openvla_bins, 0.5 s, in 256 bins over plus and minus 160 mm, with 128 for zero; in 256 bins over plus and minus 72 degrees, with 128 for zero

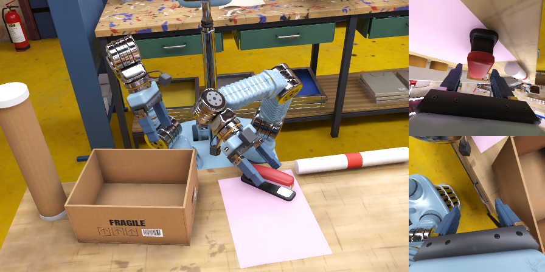R -121 -18 1071, 36 86 35, -27 46 -84, 80. L 156 90 985, 65 75 -13, 66 -48 58, 64. Camera 1569, -6 -81 -58

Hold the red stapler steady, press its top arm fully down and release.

228 149 107 120 165 111 217 153 96 107 143 161 160 52
